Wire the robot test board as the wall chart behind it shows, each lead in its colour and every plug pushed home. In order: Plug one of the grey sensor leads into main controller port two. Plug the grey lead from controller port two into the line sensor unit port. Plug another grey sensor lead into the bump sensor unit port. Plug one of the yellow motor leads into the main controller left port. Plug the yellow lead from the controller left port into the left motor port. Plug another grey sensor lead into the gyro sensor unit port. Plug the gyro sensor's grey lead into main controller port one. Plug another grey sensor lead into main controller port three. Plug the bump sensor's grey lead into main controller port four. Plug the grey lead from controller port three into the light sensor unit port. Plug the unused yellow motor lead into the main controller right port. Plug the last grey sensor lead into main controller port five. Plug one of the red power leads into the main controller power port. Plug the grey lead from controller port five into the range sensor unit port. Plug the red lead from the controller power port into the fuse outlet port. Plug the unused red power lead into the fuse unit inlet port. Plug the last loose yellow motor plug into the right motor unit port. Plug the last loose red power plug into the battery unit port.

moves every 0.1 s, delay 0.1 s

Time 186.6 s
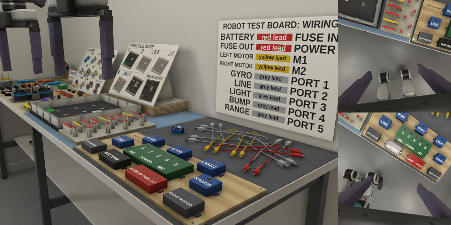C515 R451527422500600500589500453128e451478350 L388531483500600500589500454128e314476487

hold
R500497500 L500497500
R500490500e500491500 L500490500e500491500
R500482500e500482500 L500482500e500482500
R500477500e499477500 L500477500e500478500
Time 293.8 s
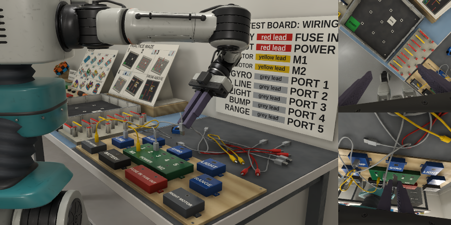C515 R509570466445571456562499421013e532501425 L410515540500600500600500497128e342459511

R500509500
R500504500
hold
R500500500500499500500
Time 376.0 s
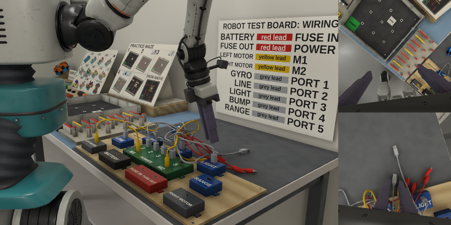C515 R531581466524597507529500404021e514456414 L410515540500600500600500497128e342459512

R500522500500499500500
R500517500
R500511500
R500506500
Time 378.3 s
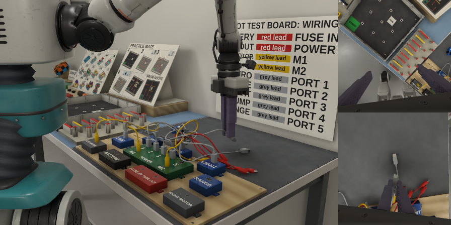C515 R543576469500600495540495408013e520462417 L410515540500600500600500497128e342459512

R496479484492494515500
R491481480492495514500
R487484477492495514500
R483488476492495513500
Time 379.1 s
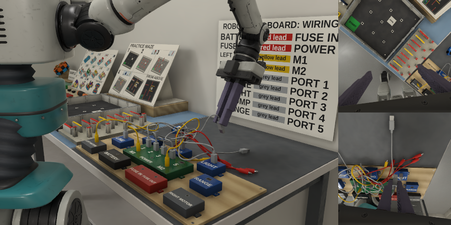C515 R532563451461588471555497416013e522466416 L410514540500600500600500497128e342459512

R475499479493496511500
R473498479494496511500
R471499479494496511500
R470506482495497509500
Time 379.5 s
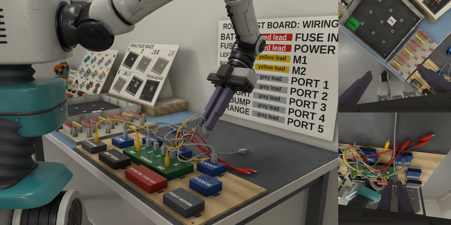C515 R521563442449577460560499420013e523467417 L410514540500600500600500497128e342459512

R470513486497498506500
R477518493498498503500
R482519503
R489515509
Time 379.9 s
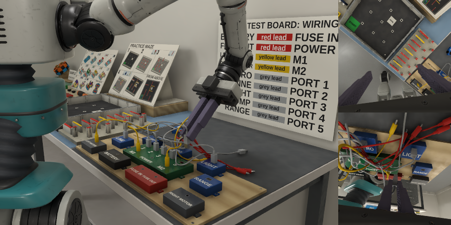C515 R509569437445570455563500423013e524468418 L410514540500600500600500497128e342459512

R495508509
R498503505
hold
hold
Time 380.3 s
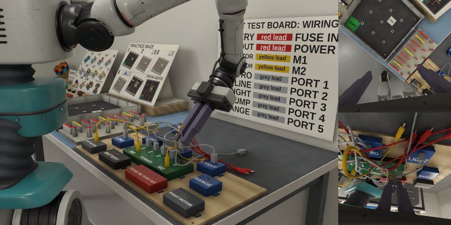C515 R506572440445570455563500422013e526471421 L410514540500600500600500497128e342459512

R499504498500501499500
R499507497
R500508498
R501509501501500500500
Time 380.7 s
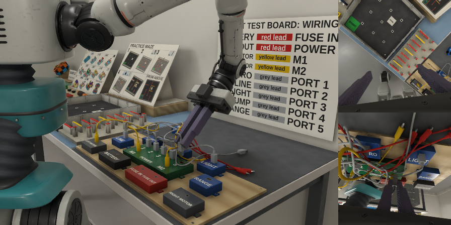C515 R506574439445571456562499422013e526471421 L410514540500600500600500497128e342459512

R501509503
R501507504
R501506502
R500506501
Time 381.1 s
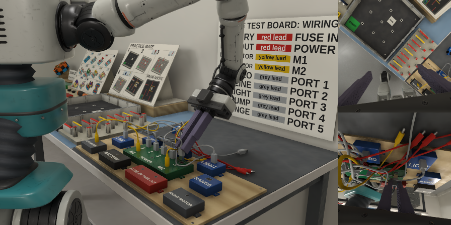C515 R507578440445571456562500422013e527474422 L410514540500600500600500497128e342459512

R500507500
R500508500
R500505500
hold
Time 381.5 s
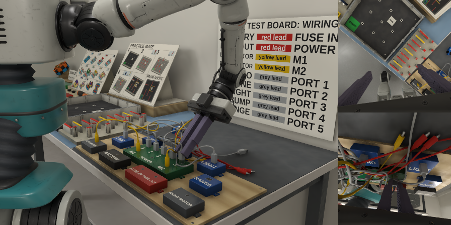C515 R506580440445571456562500422013e528475423 L410514540500600500600500497128e342459512

hold
R500506500
R500510500
R500513500
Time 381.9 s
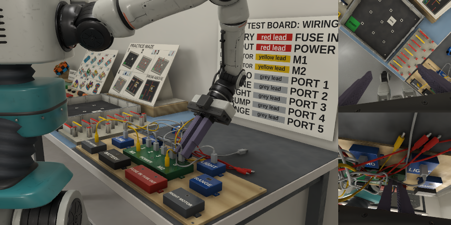C515 R506582440445571456562500422013e528476424 L410514540500600500600500497128e342459512

R500514500
R500513500
hold
hold
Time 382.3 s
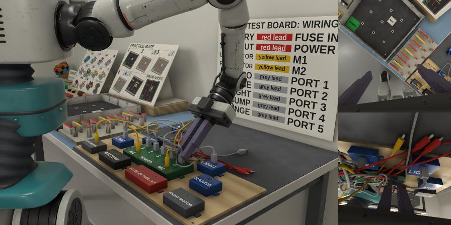C515 R506583440444570455563500422013e529478425 L410515540500600500600500497128e342459512

hold
R500508501
R500503501
R500501501
R501499501
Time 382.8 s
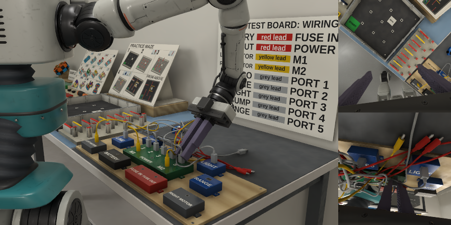C515 R506583440444570455563500422013e529478425 L410515540500600500600500497128e342459512

hold
R501498501
hold
hold
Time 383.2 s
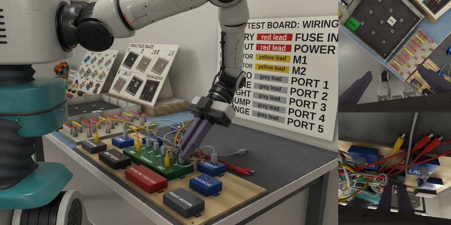C515 R506583440445571456562500422013e529477424 L410514540500600500600500497128e342459512

R501500501
R501502501500500500510
R501502501500500500508
hold
hold
